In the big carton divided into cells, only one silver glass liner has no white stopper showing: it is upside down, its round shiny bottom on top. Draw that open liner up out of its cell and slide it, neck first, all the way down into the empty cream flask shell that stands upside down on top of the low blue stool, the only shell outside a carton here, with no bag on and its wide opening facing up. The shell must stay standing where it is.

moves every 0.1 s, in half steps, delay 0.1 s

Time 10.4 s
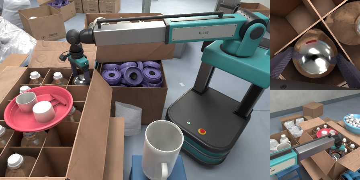C540 R432665455500600500427500569110e457592457

R500500500500500500490
R500500500500500500490
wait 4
R500496500e497494499
R500484500e497482499
R500464500e498464501
R500448500e499450498
R500442500e499444498
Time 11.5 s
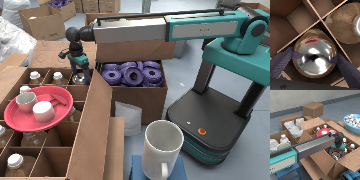C540 R432659455500600500427500569110e457587457

R500450500e497450499
R500456500e498456501
R500460500e499460498
R500466500e499466498
Re499480498
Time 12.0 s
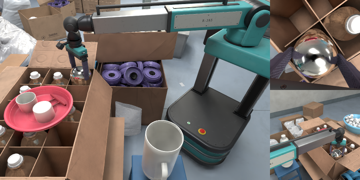C540 R432648455500600500427500569110e457576457

hold
hold
hold
hold
hold
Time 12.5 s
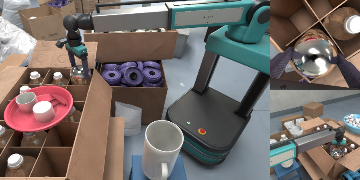C540 R432648455500600500427500569110e457575457

R500476500
R500452500
R500426500
R500410500
R500396500
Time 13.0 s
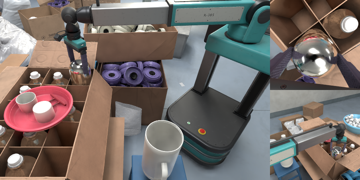C540 R432635455500600500427500569110e457564457

R500386500
R500384500
R500384500
R500384500
R500384500
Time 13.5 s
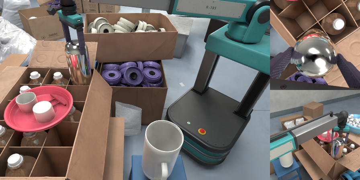C540 R432605455500600500427500569110e457538457

R504386495
R511390488
R532404468
R554424450
R572452434500498500500
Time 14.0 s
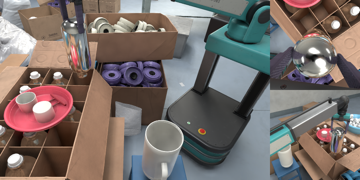C540 R438580449500600500428500569110e462515451

R579474427
R583488425499496498500
R583496422499494498500
R583498422500492500500
R583498422500490500500
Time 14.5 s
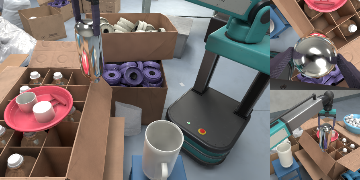C540 R459577429499600500424500566110e483513434

R583498422499488498500
R583498422499488498500
R582498423499488498500
R583498422500488500500
R583498422500488500500
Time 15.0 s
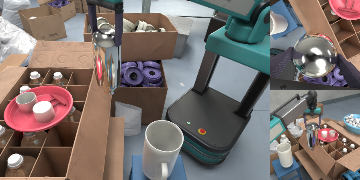C540 R481577409500600500418500557110e504514417

R583498422499488498500
R583498425499486498500
R583498425499486498500
R583498422500486500500
R583498422500488500500
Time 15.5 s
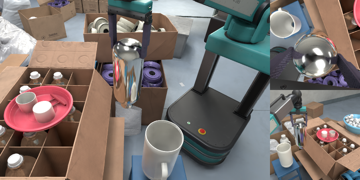C540 R503577389500600500412500547110e524515401

R583498422499488498500
R583498425499488498500
R582500423499488498500
R582500423499488498500
R574498430499490498500
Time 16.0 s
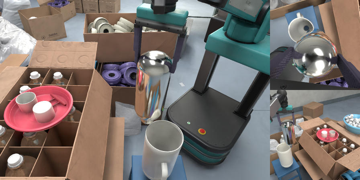C540 R524578368500600500407500537110e542515384

R566498440500492500500
R551498454500492500500
R535498466499492498500
R517496485
R504496495
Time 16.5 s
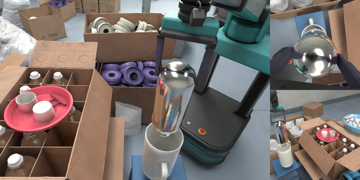C540 R536578357500600500405500531110e552516375

hold
R500498500
hold
R501510502
R503530505
R504556507
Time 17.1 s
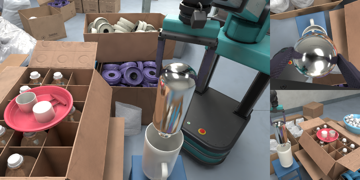C540 R537581358500600500405500531110e553518375

R506578506501500502500
R503592505
R502598503
R501598502
R500598500
